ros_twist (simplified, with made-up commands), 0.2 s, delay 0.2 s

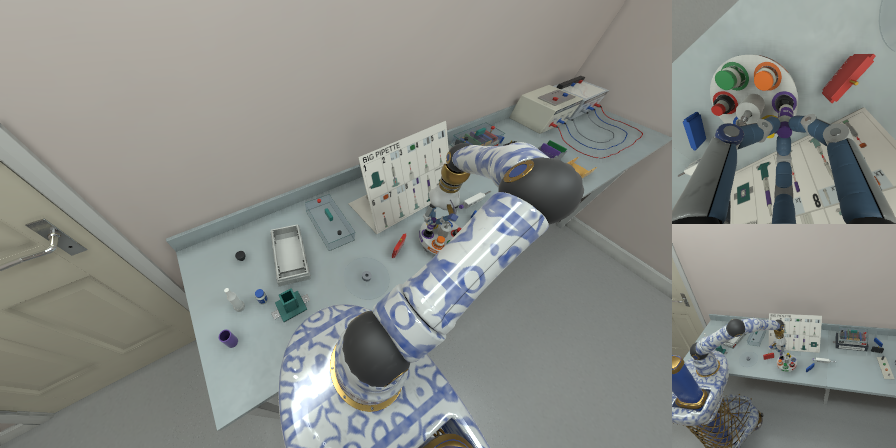R 305 -457 929, -1 -2 -100, 89 46 -1, 13, tips 0 -14 146, 13 7 146, -13 7 146. Base. Camera 5 112 1596, 53 -32 -78, -52 -86 0

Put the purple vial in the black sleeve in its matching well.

twist: {linear: {x: -0.001, y: 0.004, z: -0.070}, angular: {x: -0.03, y: -0.04, z: 0.01}}
gripper: {position: 0.000}
thumb: {thumb_x: 0.000, thumb_y: 0.011, thumb_z: -0.003}
index: {index_x: -0.009, index_y: -0.010, index_z: -0.008}
middle: {middle_x: 0.010, middle_y: -0.003, middle_z: -0.005}
cmd_vel: {linear: {x: 0.000, y: 0.000}, angular: {z: 0.00}}
